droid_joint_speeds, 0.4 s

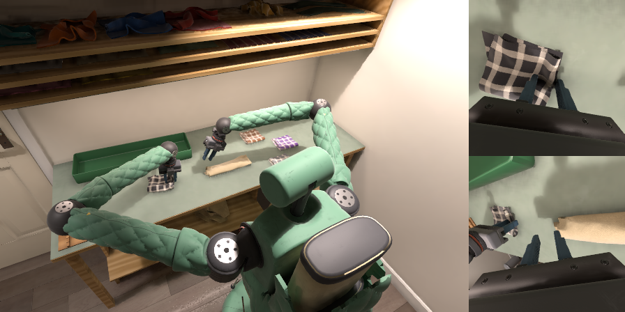R joints 103 34 -101 113 105 -56 -104, 681 61 101, 0 46 -89, -1 -89 -46, 29. L joints 100 56 -104 117 89 -86 -128, 689 272 14, 1 8 -100, -16 -98 -8, 37. Torso joints 456. Base. Camera -263 420 1045, 64 -36 -68, -45 -89 4

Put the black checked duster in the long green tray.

[0.00, 0.00, 0.00, 0.00, 0.00, 0.00, 0.00, 0.74, 0.00, 0.01, 0.00, -0.01, 0.00, 0.00, -0.02, 0.80, 0.000, 0.000, 0.000, 0.000]
